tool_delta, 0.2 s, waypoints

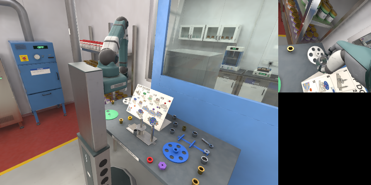R -120 501 1246, 0 100 -5, 18 5 98, 21, tips 14 21 124, 15 69 125, 6 45 63. Base. Camera 729, 2 40 92, 100 -5 0

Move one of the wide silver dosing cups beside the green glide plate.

R534496559496500492485t500510498i501489498m500500500 B500500500
